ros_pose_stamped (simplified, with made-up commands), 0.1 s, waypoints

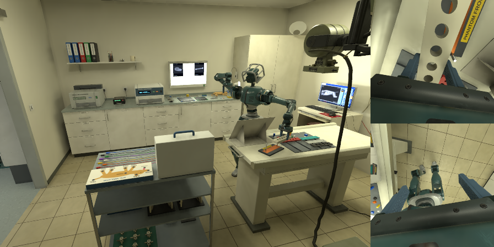R 320 -148 430, 0 0 -100, 0 -100 0, 110. L 409 633 126, -1 0 -100, -12 -99 0, 52. Base. Camera 2153 1372 876, -58 -74 -34, -79 62 -1
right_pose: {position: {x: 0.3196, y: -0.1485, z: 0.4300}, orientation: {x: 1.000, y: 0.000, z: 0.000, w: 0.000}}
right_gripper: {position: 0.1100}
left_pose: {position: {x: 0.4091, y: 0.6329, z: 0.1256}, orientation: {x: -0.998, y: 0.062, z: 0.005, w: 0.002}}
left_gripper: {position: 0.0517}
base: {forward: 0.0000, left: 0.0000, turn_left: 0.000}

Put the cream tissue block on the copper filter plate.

right_pose: {position: {x: 0.3193, y: -0.1489, z: 0.4293}, orientation: {x: 1.000, y: 0.000, z: 0.000, w: 0.000}}
left_pose: {position: {x: 0.4409, y: 0.6214, z: 0.1365}, orientation: {x: -0.999, y: 0.040, z: 0.001, w: 0.004}}
left_gripper: {position: 0.0418}
base: {forward: -0.0001, left: 0.0001, turn_left: 0.001}
